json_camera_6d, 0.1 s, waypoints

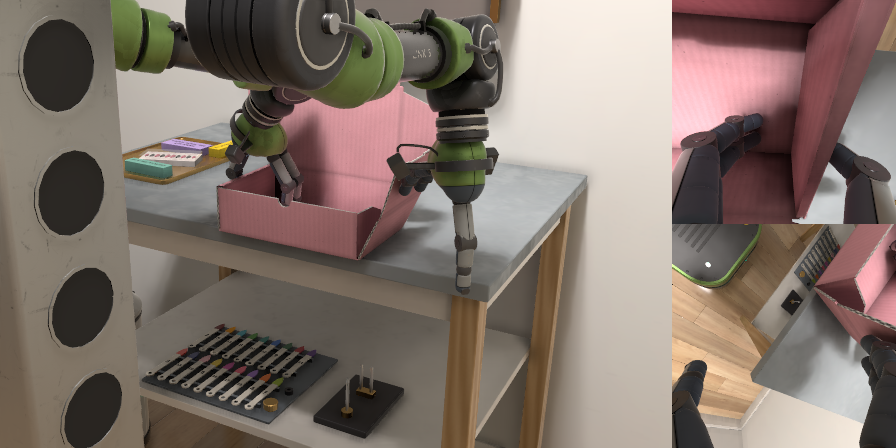R 125 13 996, -14 71 68, -27 -69 67, 126, tips 0 -90 136, 12 85 139, -12 88 137. L -110 -34 1242, 6 88 48, -87 -18 45, 49, tips 0 34 145, 12 -31 146, -12 -32 147. Base. Camera 1170, 2 -94 -34
{"right": {"position": [0.125, 0.013, 0.996], "rotation": [-0.952, 0.088, -0.293, -0.270, -0.694, 0.667], "gripper": 0.126, "thumb": [0.000, -0.090, 0.136], "index": [0.012, 0.085, 0.139], "middle": [-0.012, 0.088, 0.137]}, "left": {"position": [-0.110, -0.034, 1.242], "rotation": [-0.484, 0.446, -0.753, -0.873, -0.185, 0.451], "gripper": 0.049, "thumb": [0.000, 0.034, 0.145], "index": [0.012, -0.031, 0.146], "middle": [-0.012, -0.032, 0.147]}, "base": [0.000, 0.000, 0.000]}

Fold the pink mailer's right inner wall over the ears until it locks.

{"right": {"position": [0.113, -0.038, 1.039], "rotation": [-0.820, 0.223, -0.527, -0.511, -0.699, 0.501], "gripper": 0.126, "thumb": [0.000, -0.075, 0.145], "index": [0.012, 0.072, 0.147], "middle": [-0.012, 0.072, 0.147]}, "left": {"position": [-0.111, -0.026, 1.244], "rotation": [-0.486, 0.446, -0.752, -0.872, -0.192, 0.449], "gripper": 0.057, "thumb": [0.000, 0.034, 0.145], "index": [0.012, -0.048, 0.149], "middle": [-0.012, -0.032, 0.146]}, "base": [-0.001, 0.000, 0.000]}
